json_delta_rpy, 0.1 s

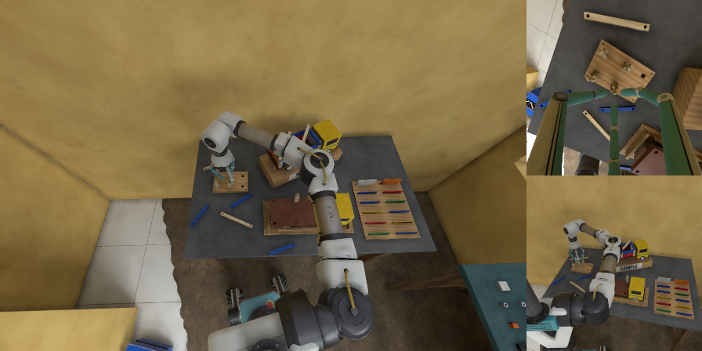R 634 7 913, -1 0 -100, -24 -97 0, 30, tips 0 -21 199, 18 11 199, -19 11 199. Base. Camera 109 -21 1809, 48 -13 -87, -26 -97 0

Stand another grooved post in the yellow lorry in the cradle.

{"arm": {"position": {"x": 0.3, "y": -0.3, "z": -0.7}}}
